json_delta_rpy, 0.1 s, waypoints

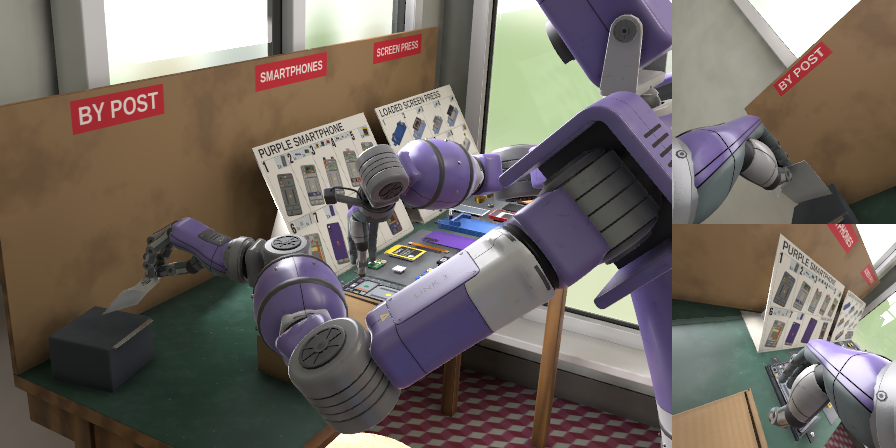R 539 -126 116, 0 -1 -100, 64 -77 1, 37, tips 15 20 125, 21 72 126, 4 72 125, -13 72 121. L 689 202 184, 75 15 -64, -63 -13 -77, 0, tips 14 -42 124, 20 -51 125, 5 -55 125, -12 -47 121. Base. Camera -130 1001 662, 51 -79 -34, -84 -54 2

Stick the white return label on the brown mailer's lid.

{"right": {"position": {"x": 0.0, "y": 0.6, "z": -0.1}, "rotation": {"roll": 0.3, "pitch": -0.3, "yaw": 0.1}, "grip": 0.34, "thumb": {"thumb_x": 0.0, "thumb_y": 2.6, "thumb_z": -0.1}, "index": {"index_x": 0.0, "index_y": -0.9, "index_z": -0.4}, "middle": {"middle_x": 0.0, "middle_y": -1.5, "middle_z": -0.5}, "ring": {"ring_x": 0.0, "ring_y": -0.2, "ring_z": 0.0}}, "left": {"position": {"x": -45.9, "y": -44.5, "z": -0.6}, "rotation": {"roll": 0.3, "pitch": 0.2, "yaw": 1.0}, "thumb": {"thumb_x": 2.9, "thumb_y": -12.7, "thumb_z": -4.7}, "index": {"index_x": 0.3, "index_y": 11.0, "index_z": -4.2}, "middle": {"middle_x": 0.1, "middle_y": 3.4, "middle_z": -1.7}, "ring": {"ring_x": 0.0, "ring_y": -0.1, "ring_z": 0.1}}, "base": {"forward": -0.2, "left": -0.2, "turn_left": 0.0}}
